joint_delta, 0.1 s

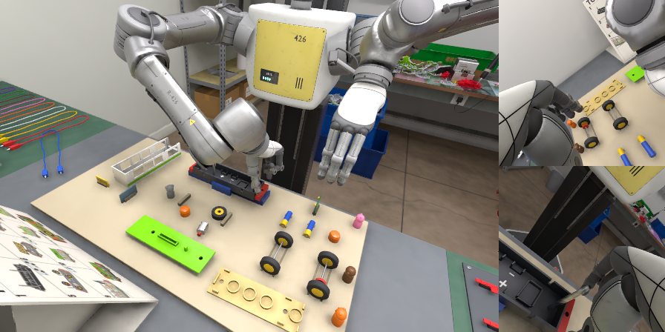R joints 93 22 -99 79 -40 74 58, 451 104 76, 0 14 -99, -100 5 1, 35, tips 13 14 134, 16 82 135, 7 47 80, -11 43 71. L joints 123 89 -114 134 -106 58 -106, 472 257 216, 0 0 -100, -100 0 0, 104, tips 9 10 133, 25 -112 135, 6 -113 135, -11 -113 131. Torso joints 650. Base. Camera 943 293 505, -73 -35 -59, -47 88 6

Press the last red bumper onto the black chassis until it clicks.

R511488494490501514509496t501502500i500495500m500500499r500500500 Lm500500500 B500500500
